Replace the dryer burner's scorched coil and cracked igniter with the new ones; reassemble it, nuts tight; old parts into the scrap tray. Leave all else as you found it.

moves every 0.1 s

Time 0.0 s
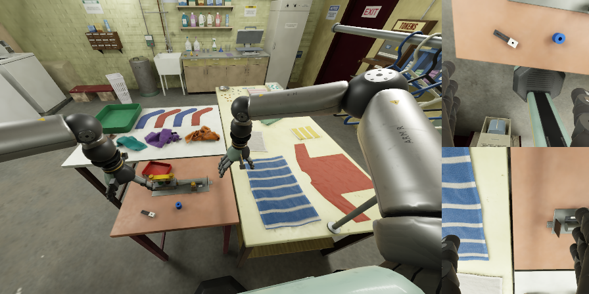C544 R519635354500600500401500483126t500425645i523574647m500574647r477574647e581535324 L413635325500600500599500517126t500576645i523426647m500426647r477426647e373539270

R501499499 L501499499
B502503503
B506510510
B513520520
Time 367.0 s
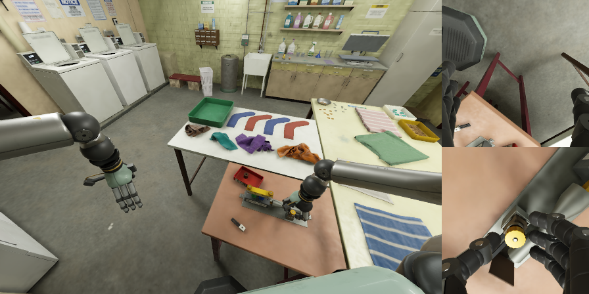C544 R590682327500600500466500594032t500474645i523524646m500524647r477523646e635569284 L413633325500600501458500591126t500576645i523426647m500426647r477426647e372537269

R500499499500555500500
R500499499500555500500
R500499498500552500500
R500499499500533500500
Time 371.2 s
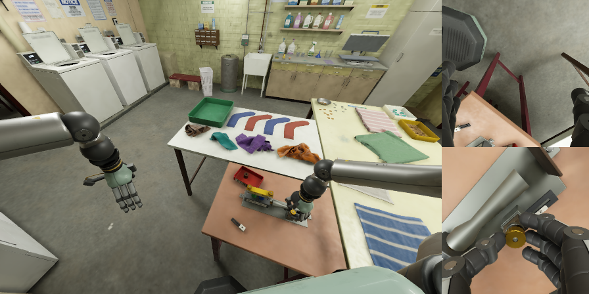C544 R590682327500600500561500421019t500481645i523514646m500518647r477514645e634564287 L413633325500600501459500591126t500576645i523426647m500426647r477426647e372537269

R500499499500449500500i500497499m500491497r500497499
R500499499500448500500
R500499498500448500500t500507498i500499500m500492498r500499500e498496504
R500499498500448500500t500505499i500501501r500501501
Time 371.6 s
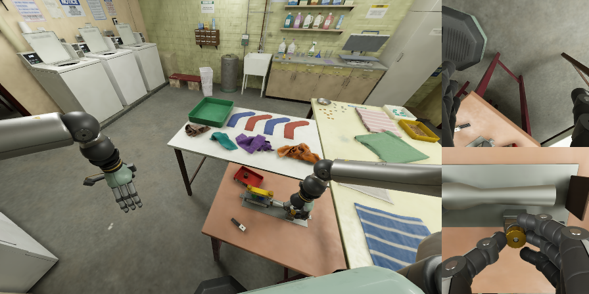C544 R590682327500600500599500485019t500482645i523511645m500518647r477511645e634564288 L413633325500600501459500591126t500576645i523426647m500426647r477426647e372537269

R500499499500448500500t500504499m500493498r500502501
R500500499500452501500t500503499i500502501m500494498
R500500499500469501500t500502499r500502500
R500499499500488500500i500502500
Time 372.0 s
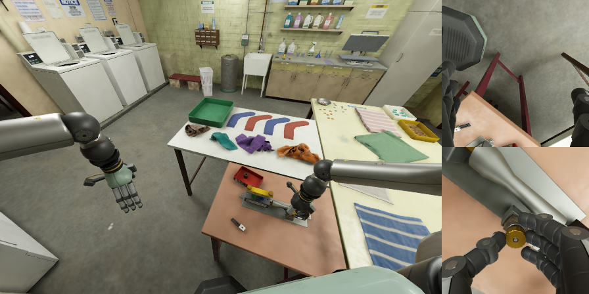C544 R590682327500600500588500547019t500481645i523512646m500518647r477513646e633563288 L413634325500600501459500591126t500576645i523426647m500426647r477426647e372537269

Rt500502499
Rm500495499r500501501
Rm500496499
R500499499500501500500t500501500m500499500r500499500
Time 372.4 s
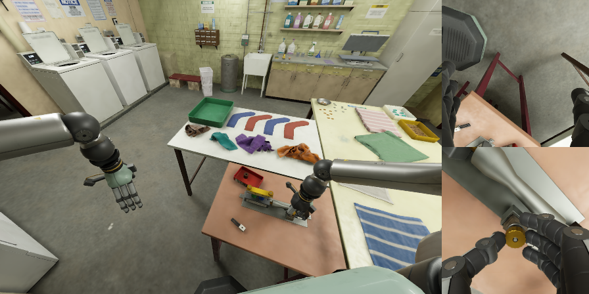C544 R590682327500600500587500549020t500480645i523514646m500518647r477515646e633563288 L413634325500600500459500591126t500576645i523426647m500426647r477426647e372537269

R500500499500502500500t500499500m500501500r500499499
Rr500500499
R500499499501505500500t500499500i500501500m500501500r500502500
R500499499501524500500t500499500i500502500m500501500e499498502
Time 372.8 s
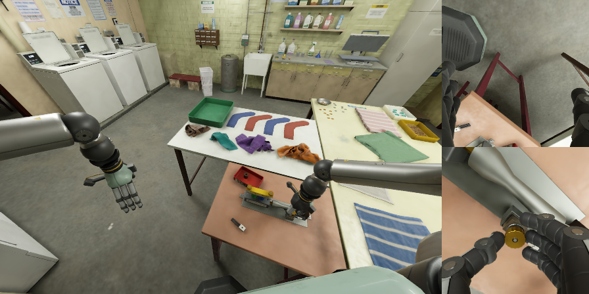C544 R590682327500600500591500541023t500479645i523514646m500519648r477515646e633563288 L413634325500600501459500591126t500576645i523426647m500426647r477426647e372537269

R500499498500544500500t500497500i500504500m500503500r500504500
R499498499500553500500t500493499i500509500m500506499r500507500
R500499499500555500500m500505499r500507500
R499499499500555500500t500497500i500506501r500506501
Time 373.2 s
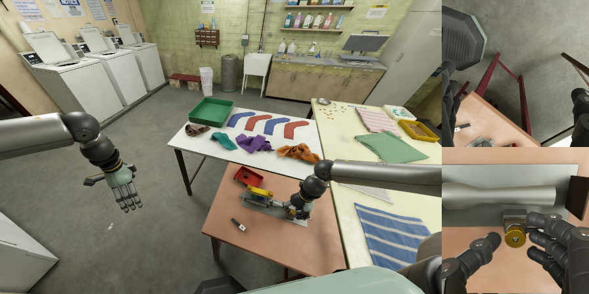C544 R590682327500600500594500465033t500474644i523522646m500524647r477521646e634564287 L413633325500600501459500591126t500576645i523426647m500426647r477426647e372537269

R500499499500556500500m500501500
R500499499500556500500
R500499499500555500500t500501500e499500502
R500499499500556500500
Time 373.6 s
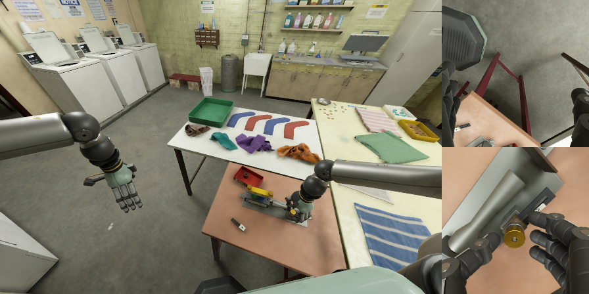C544 R590682327500600500538500408034t500474645i523524647m500525647r477523647e634565287 L413633325500600501458500591126t500576645i523426647m500426647r477426647e372537269

R499498500500555500500
R500499499499555500500
R500499499500555500500
R500500499500555499500
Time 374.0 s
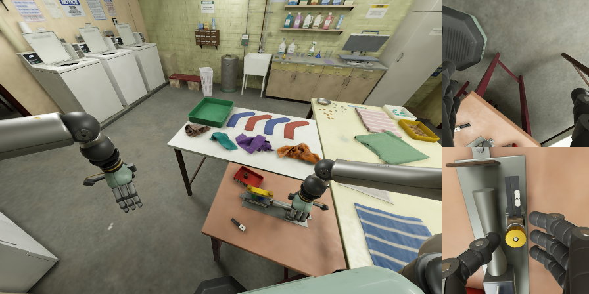C544 R590682327500600500459500409033t500474645i523524647m500525647r477523647e634566286 L413633325500600501459500591126t500576645i523426647m500426647r477426647e372537269

R500499499500556500500e498500503
R499499499500555500500
R499499499500556500500
R499500498500556500500
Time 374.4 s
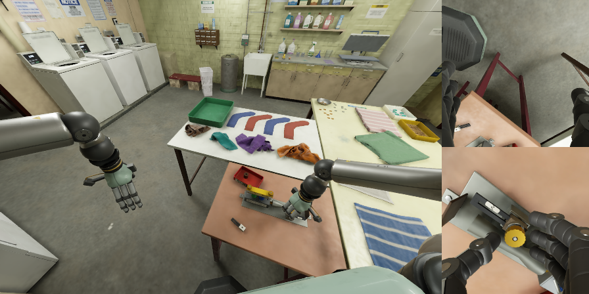C544 R590682327500600500405500468033t500474645i523524647m500525647r477523647e634566286 L413633325500600501458500591126t500576645i523426647m500426647r477426647e372537269

R500499499500555500500
R500499499500556500500
R500499499500554500500
R500499499500554500500e499502501
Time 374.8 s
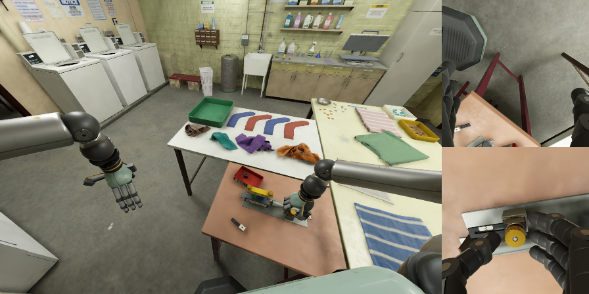C544 R590682327500600500413500549033t500474645i523524647m500525647r477523647e635568285 L413633325500600501459500591126t500576645i523426647m500426647r477426647e372537269

R500499499500555500500
R499499499500555500500
R499499499500555500500
R500499499500556500500e499500502
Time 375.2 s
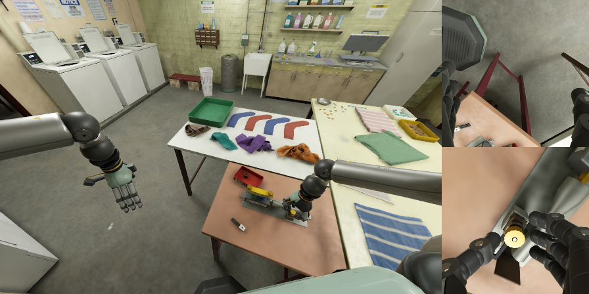C544 R590682327500600500476500597033t500474645i523524647m500525647r477523647e635569284 L413633325500600501458500591126t500576645i523426647m500426647r477426647e372537269

R500499499500554500500
R500499499500555500500
R500500498500551500500
R500499499500532500500
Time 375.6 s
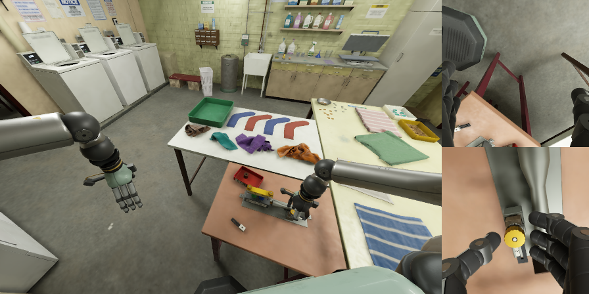C544 R590682327500600500549500587033t500474645i523524647m500525647r477523647e635569284 L413633325500600501459500591126t500576645i523426647m500426647r477426647e372537269

hold
R499499499
hold
Rt500502500i500498500m500498500r500498500
Rt500505500i500494500m500495500r500495500
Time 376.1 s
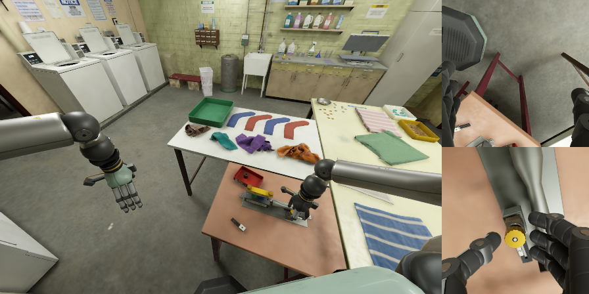C544 R590682327500600500553500585032t500475645i523523647m500524647r477523647e635570284 L413633325500600501459500591126t500576645i523426647m500426647r477426647e372537269

Rm500495500
Rt500505500i500494500m500495500r500495500
Rt500505500m500495500r500496500
Rt500502500m500498500r500499500
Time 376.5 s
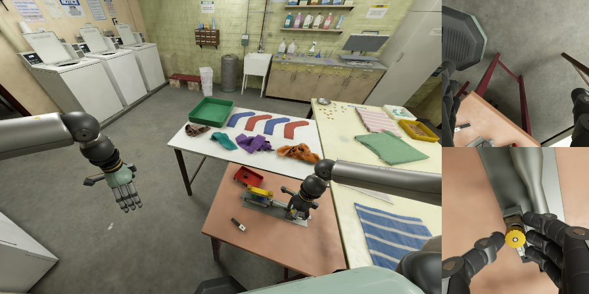C544 R590682327500600500553500585022t500479645i523516647m500519647r477517647e635570284 L413633325500600501459500591126t500576645i523426647m500426647r477426647e372537269

R500499499t500505498i500497499m500497499r500498499
Rt500509497i500496498m500495498r500496499
R500499499500497500500t500510496i500496498
R500499499500479500500t500510497i500496499m500493498r500496499
R500499500501460500500m500492498r500497499
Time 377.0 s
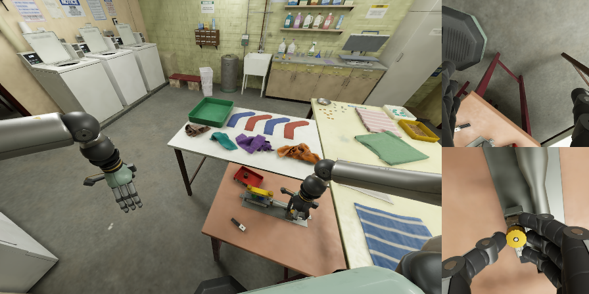C544 R590682327500600500541500591020t500482644i523512645m500519647r477513646e635570284 L413633325500600501458500591126t500576645i523426647m500426647r477426647e372537269

R500499500501451500500e498495505
R500499500500448500500i500498500m500492498
R500498500500447500500
R500499500500448500500t500507498
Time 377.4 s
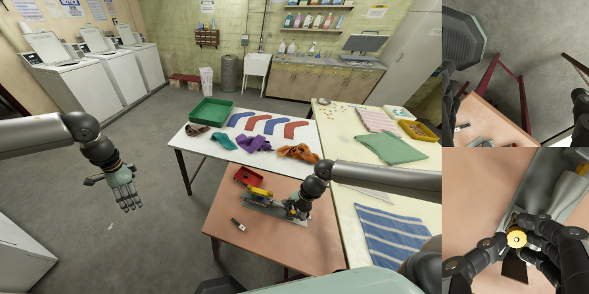C544 R590682327500600500468500595019t500483644i523510645m500519647r477512645e635568285 L413633325500600501458500591126t500576645i523426647m500426647r477426647e372537269

R500499500500448500500t500505498i500501500m500493498
R499499500500449500500t500504499r500501501
R499499500500448500500t500503499i500502501m500494498
R499499500500449500500i500502501m500493498r500502501
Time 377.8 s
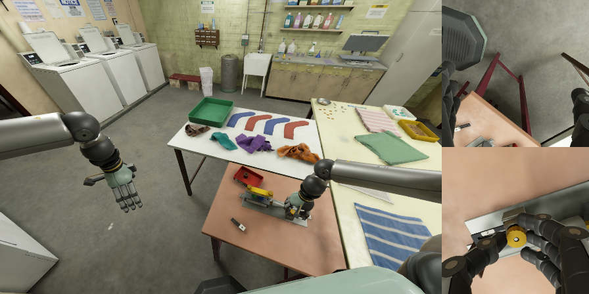C544 R590682327500600500411500546020t500482644i523511645m500519647r477512646e634568285 L413633325500600501459500591126t500576645i523426647m500426647r477426647e372537269

R499499499500448501500t500503499m500494498e499496503
R499499499500447501500t500503499m500495498
R499499499501449500500i500501500
R499499499501449500500
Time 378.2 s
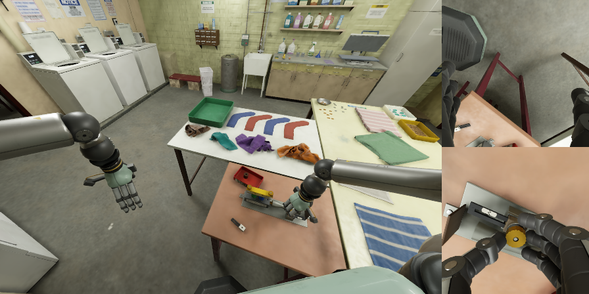C544 R590682327500600500404500471020t500481645i523512646m500518647r477513646e634567285 L413634325500600500459500591126t500576645i523426647m500426647r477426647e372537269

R500499499500448500500t500504499m500495499
R500499499500448500500t500506499i500499500m500494499r500499500e498498504
R499499499500449500500t500506498m500493498
R499499499500449500500
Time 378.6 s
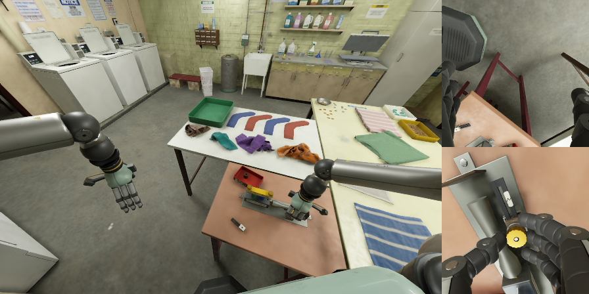C544 R590682327500600500452500412019t500482645i523512646m500519647r477513646e634566286 L413633325500600500459500591126t500576645i523426647m500426647r477426647e372537269

R500499498500449500500t500504499m500494498e498495505
R500499498501448500500t500502499r500501500
R499498498501448500500i500501500m500495498
R500499498500449500500t500501500
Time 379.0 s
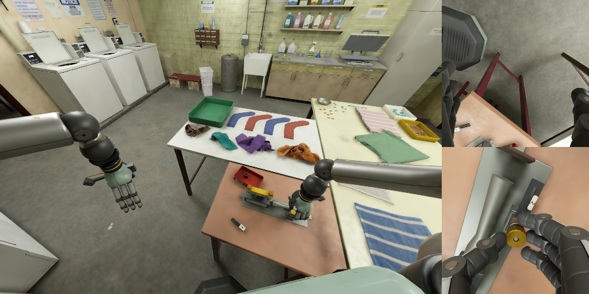C544 R590681327500600500526500403020t500481645i523512646m500519647r477513646e634564287 L413633325500600501459500591126t500576645i523426647m500426647r477426647e372537269

R500499499500448500500
R500499499500449500500t500503499
R500499499500449500500t500505499m500495499
R500499499500448500500e498497504
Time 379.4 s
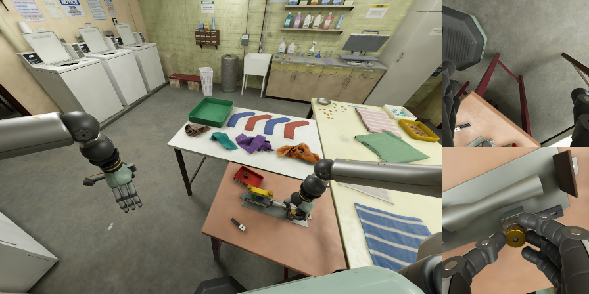C544 R590681327500600500586500449020t500481645i523512646m500518647r477514646e634564287 L413633325500600501458500591126t500576645i523426647m500426647r477426647e372537269

R499499499500449500500
R499499499500449500500t500503499
R500499499501448500500t500502499e498495504
R500498499501451501500m500495498r500501500
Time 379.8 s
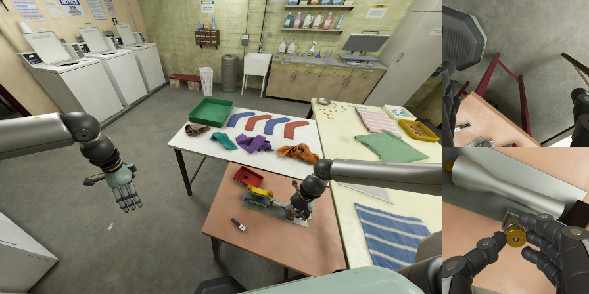C544 R590682327500600500597500523020t500481645i523512646m500519647r477514646e633563288 L413633325500600500458500591126t500576645i523426647m500426647r477426647e372537269

R500495499500470500500i500501500
R500493498500489500500m500496499
R499489499
R500488498t500504499i500499500m500495499r500499500
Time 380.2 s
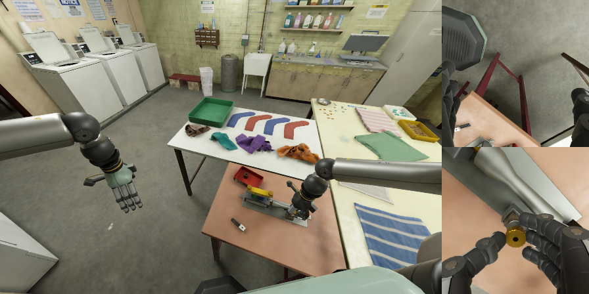C544 R590679327500600500587500549020t500481645i523513646m500519647r477514646e634562287 L413634325500600500459500591126t500576645i523426647m500426647r477426647e372537269

R500491499t500505499m500494498
hold
Rt500504499m500495498
Rt500503499
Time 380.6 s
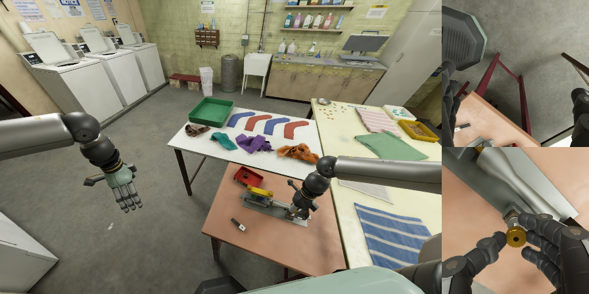C544 R590677327500600500588500548020t500481645i523512646m500519647r477513646e634561286 L413634325500600501458500591126t500576645i523426647m500426647r477426647e372537269

R499499498500501500500t500502499i500501500r500501500
R498495493500507500500m500496499
R497493488500515500500t500501499
R495494485500529500500
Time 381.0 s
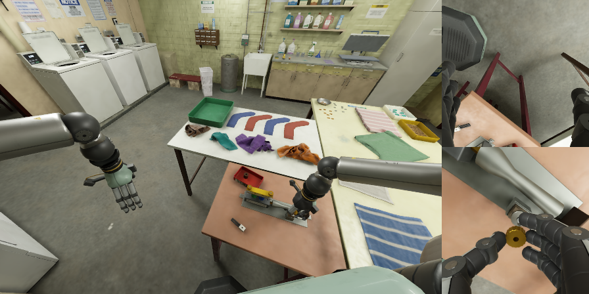C544 R589676324500600500594500533021t500481645i523513646m500519647r477514646e635561285 L413634325500600500459500591126t500576645i523426647m500426647r477426647e372537269

R495497482500541500500t500503499m500495498
R495500480500546500500t500506498i500498500m500494498r500498500
R494503480499547500500t500508498m500493498r500497500
R494507481499544500500t500509497i500497499m500493498r500497499
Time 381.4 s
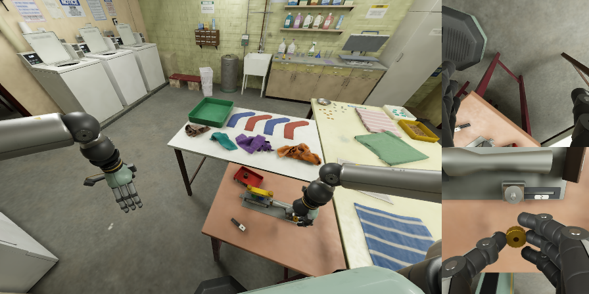C544 R587676316500600500595500467019t500482645i523511646m500519647r477513646e637562281 L413634325500600501458500591126t500576645i523426647m500426647r477426647e372537269

R494512483500539500500t500507498e499502503
R496524486500527499500t500504499i500500499m500493498r500501500e495506510
R497533491500515500500t500502500i500502501m500494499
R499535493500507500500t500501500m500494498r500502501
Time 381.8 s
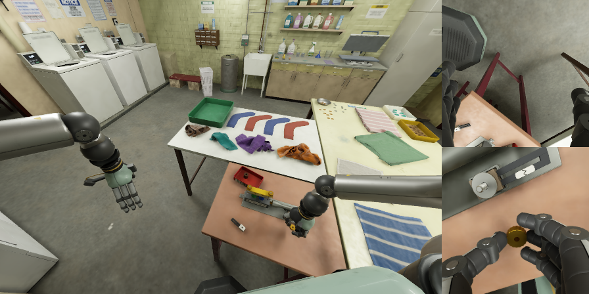C544 R585688311500600500577500437020t500482645i523511646m500519648r477512646e636566284 L413634325500600501458500591126t500576645i523426647m500426647r477426647e372537269

R500531496r500502501e492518509
R500522498t500501499m500495498
R500513498i500501500
R499505500m500496499
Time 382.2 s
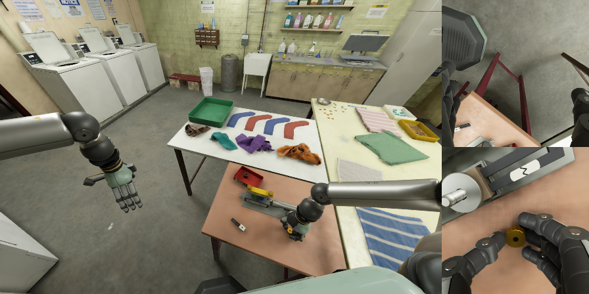C544 R585697311500600500577500436020t500481645i523513646m500518647r477514646e633571287 L413633325500600501459500591126t500576645i523426647m500426647r477426647e372537269

R500501499r500501500
hold
Rt500504499i500499500m500495499r500499500
R500500499500501500500t500506499
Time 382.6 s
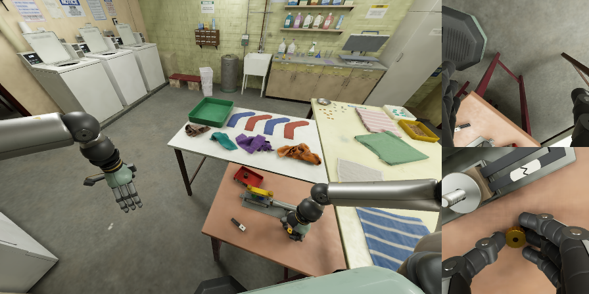C544 R585697311500600500577500436020t500481645i523513646m500518647r477514646e633571287 L413633325500600501458500591126t500576645i523426647m500426647r477426647e372537269

Rt500506498i500498499m500494498r500498499
R500500499500500500500t500503499i500499500m500497499r500499500
R500500499500499500500t500499500i500501500m500499500r500501500
Rt500498500m500501500r500502500
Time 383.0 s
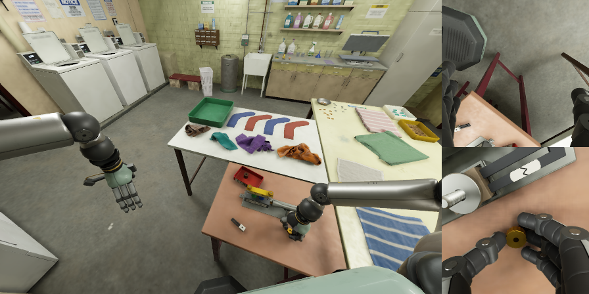C544 R585697311500600500577500436021t500481645i523512646m500519647r477513646e633571287 L413633325500600501459500591126t500576645i523426647m500426647r477426647e372537269

Rt500498500i500502500r500503500
R500499499500501500500t500498500i500503500m500501500
Rt500498500m500502500r500503500
R499493499t500495500i500506500m500505500r500506500
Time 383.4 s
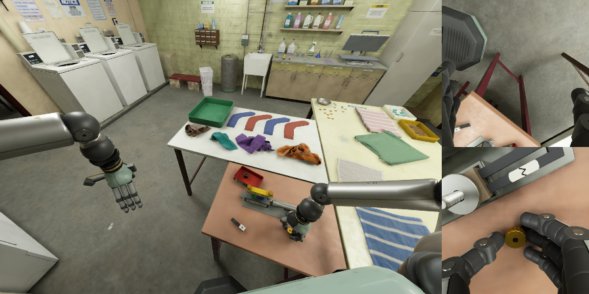C544 R585696311500600500577500436025t500478645i523515646m500520647r477516646e633571287 L413633325500600500459500591126t500576645i523426647m500426647r477426647e372537269

R499481499t500493500i500511501m500507500r500509501
R500470500500502500500t500495500m500505500
R501462501500505500500r500505500
R502463505500510500500i500503500r500503500
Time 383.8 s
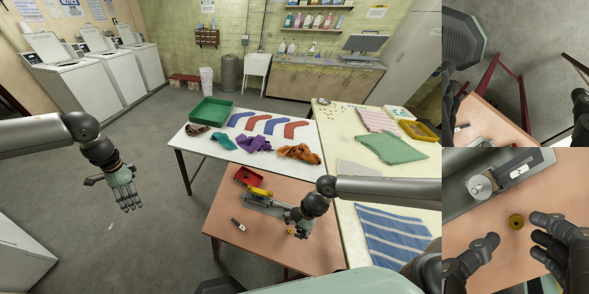C544 R585683311500600500573500432035t500473645i523525647m500526647r477524647e636566282 L413633325500600501459500591126t500576645i523426647m500426647r477426647e372537269

R503469510499517499500
R504480514499527499500
R504488517498538499500
R505494517498544499500e494497512
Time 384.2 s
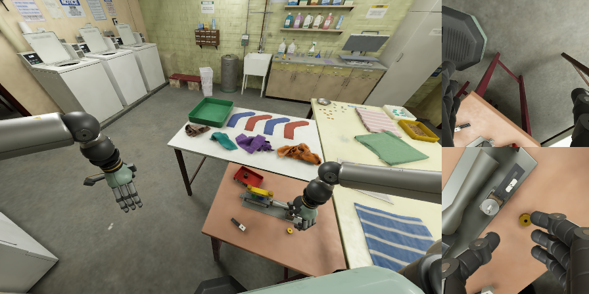C544 R587675318500600498534498406036t500473645i523525647m500526647r477525647e637564281 L413633325500600500458500591126t500576645i523426647m500426647r477426647e372537269

R505497518498546499500
R505500517498543499500
R504503515498540500500
R503509512499530500500
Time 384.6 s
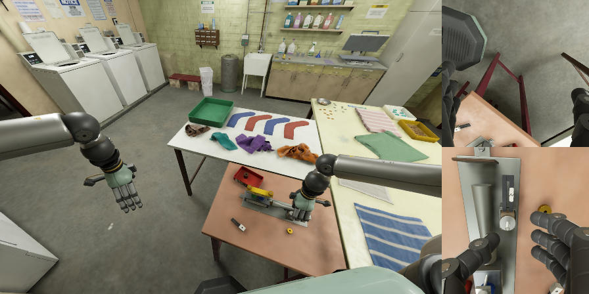C544 R589676325499600495474495404036t500473645i523525647m500526647r477525647e635564285 L413634325500600500459500591126t500576645i523426647m500426647r477426647e372537269

R502516507500513500500
R501521503
R501521500500500500500
R500516499
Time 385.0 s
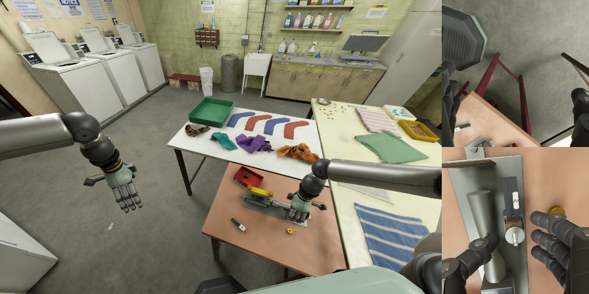C544 R590685327498600495468494406036t500473645i523525647m500526647r477525647e632567288 L413634325500600501459500591126t500576645i523426647m500426647r477426647e372537269

R500506499
hold
hold
hold
Rt500504500i500496500m500495500r500496500
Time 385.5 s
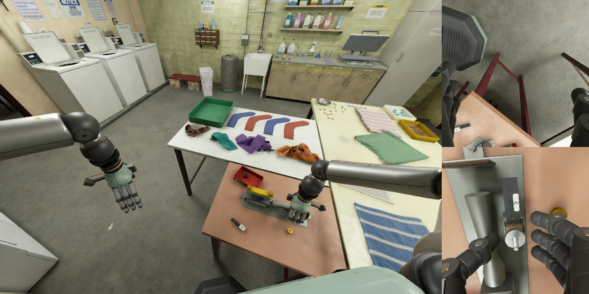C544 R590686327498600495468495405036t500473645i523525647m500526647r477525647e632568289 L413634325500600501459500591126t500576645i523426647m500426647r477426647e372537269

Rt500507500i500493500m500494500r500493500
Rt500510500i500490500m500494500r500490500
Rt500505500i500495500m500494500r500495500
Rt500505500i500495500m500494500r500495500
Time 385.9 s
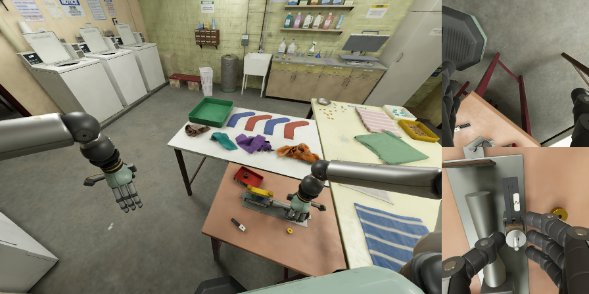C544 R590686327498600495468495405022t500480645i523517647m500520647r477517647e632568289 L413634325500600501458500591126t500576645i523426647m500426647r477426647e372537269

Rt500502499i500499499m500497499r500499499
Rt500506498i500498499m500497498r500498499
hold
R499496499i500498500m500495499r500498500
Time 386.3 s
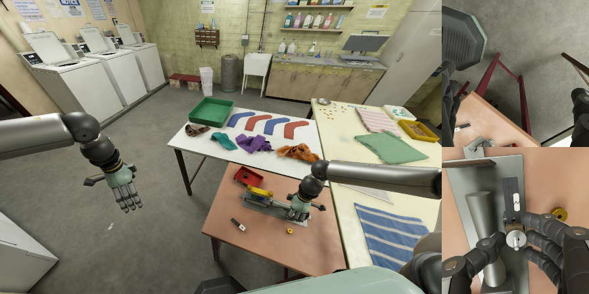C544 R590686327498600495468495405021t500481645i523515646m500519647r477515646e632568289 L413634325500600501459500591126t500576645i523426647m500426647r477426647e372537269

R499491498
R500485498
R500481498
R499484499
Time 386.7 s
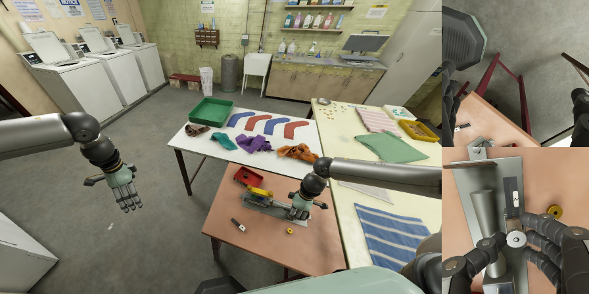C544 R590681327498600495468495405020t500482645i523514646m500519647r477514646e634566287 L413634325500600500459500591126t500576645i523426647m500426647r477426647e372537269

R499491499t500505499m500494498
hold
hold
hold
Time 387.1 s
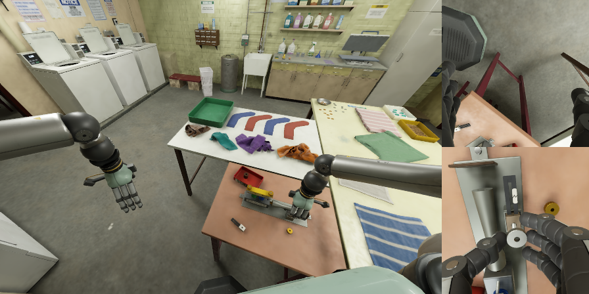C544 R590679327498600495468495405020t500482645i523514646m500520647r477514646e634566287 L413634325500600501458500591126t500576645i523426647m500426647r477426647e372537269

hold
R498493493500494500500
R496487487500486500500
R493489482501472500500
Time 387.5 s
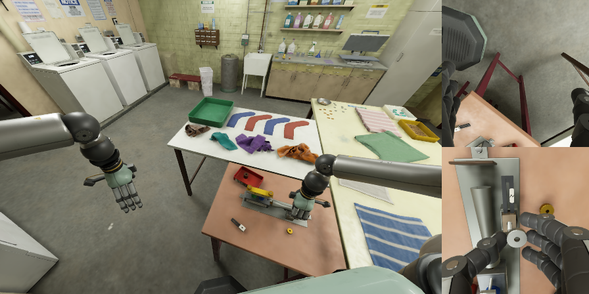C544 R589676325499600495477495403020t500482645i523514646m500520647r477514646e635565285 L413634325500600500459500591126t500576645i523426647m500426647r477426647e372537269

R491496478500459500500e501496500
R491502475500452500500e499498502
R491507478500453500500
R493519479500464500500
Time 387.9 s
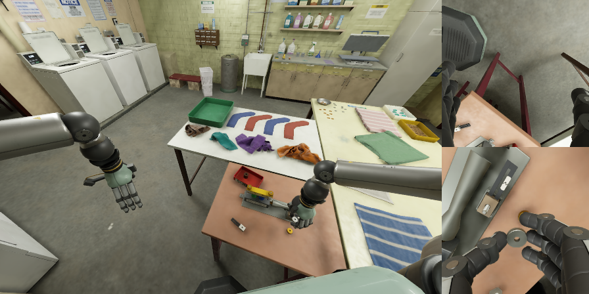C544 R586677316502600495541495409020t500482645i523514646m500520647r477514646e635564285 L413633325500600501458500591126t500576645i523426647m500426647r477426647e372537269

R494530483500478500500
R496534489500487500500
R498533493500492500500
R499525497
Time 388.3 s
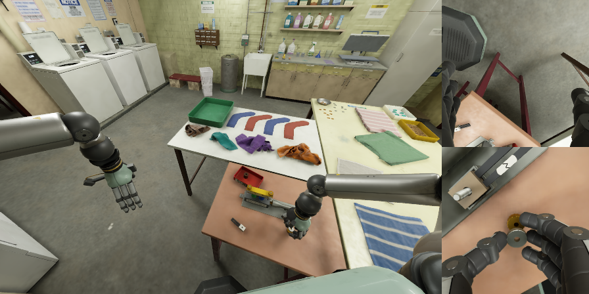C544 R584691310504600495562494422020t500482645i523514646m500520647r477514646e632570289 L413633325500600501458500591126t500576645i523426647m500426647r477426647e372537269

R500514498
R500506499
hold
hold
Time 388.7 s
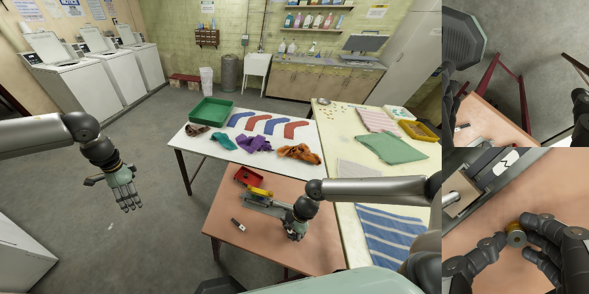C544 R584695310504600496562494422020t500482645i523514646m500520647r477514646e631572290 L413633325500600501459500591126t500576645i523426647m500426647r477426647e372537269

hold
R500499499500499500500t500503499m500495499
R500499499500498500500t500501500m500498500
Rt500499500m500501500
